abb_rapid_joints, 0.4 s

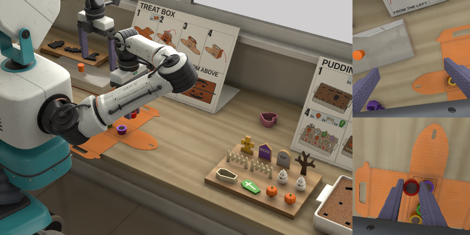R joints 124 40 -108 120 -66 82 -19, 360 -145 67, 0 -1 -100, -100 -6 0, 30. L joints 111 24 -85 92 -70 103 -109, 433 81 145, 0 0 -100, 0 -100 0, 128. Torso joints 221. Base. Camera -741 -1285 1111, 63 54 -56, 65 -76 0
T_ROB_R: MoveAbsJ [123.6,39.7,-107.7,119.9,-65.8,82.4,-19.2], vmax, fine, tool0;
T_ROB_R: g_MoveTo 29.6;
T_ROB_L: MoveAbsJ [110.9,24.2,-84.7,92.1,-70.0,102.7,-108.8], vmax, fine, tool0;
T_ROB_L: g_MoveTo 128.0;
Set_torso [221.1];
Set_base [0.0,0.0,0.0];

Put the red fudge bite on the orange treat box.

T_ROB_R: MoveAbsJ [122.2,33.1,-108.2,123.6,-66.9,76.4,-10.4], vmax, fine, tool0;
T_ROB_R: g_MoveTo 26.6;
Set_base [-0.1,0.0,0.0];
